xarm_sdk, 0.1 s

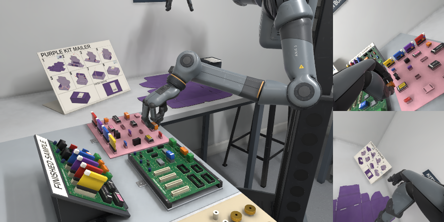R 507 -196 1239, 0 0 -100, 100 0 0, 96, tips 17 -13 122, 29 106 123, 6 107 125, -18 107 121. L 432 437 930, 7 4 -100, -68 -73 -8, 8, tips 17 -34 123, 25 -59 124, 6 -58 125, -13 -41 59. Base. Camera 159 1225 1342, 26 -88 -41, -96 -28 0
right.set_servo_cartesian([507.5, -195.9, 1238.9, -180.0, 0.0, 90.0])
right.set_gripper_position(850)
right.move_thumb(16.8, -12.7, 121.9)
right.move_index(29.1, 105.9, 123.5)
right.move_middle(5.6, 107.0, 124.6)
right.move_ring(-18.0, 106.8, 121.1)
left.set_servo_cartesian([431.7, 437.2, 930.1, -175.6, -1.0, -43.3])
left.set_gripper_position(71)
left.move_thumb(16.6, -34.1, 122.9)
left.move_index(24.6, -58.9, 124.5)
left.move_middle(5.6, -58.5, 124.7)
left.move_ring(-13.3, -40.9, 59.2)
base.move(0.0, 0.0, 0.0)

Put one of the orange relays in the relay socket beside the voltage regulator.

right.set_servo_cartesian([507.7, -196.2, 1238.8, -180.0, 0.0, 90.0])
left.set_servo_cartesian([405.9, 494.2, 932.9, -175.6, -1.4, -43.6])
left.set_gripper_position(0)
left.move_thumb(17.7, -45.5, 119.3)
left.move_index(24.6, -52.9, 122.6)
left.move_middle(5.6, -53.2, 121.9)
left.move_ring(-13.3, -41.7, 57.1)
base.move(0.1, 0.0, 0.0)
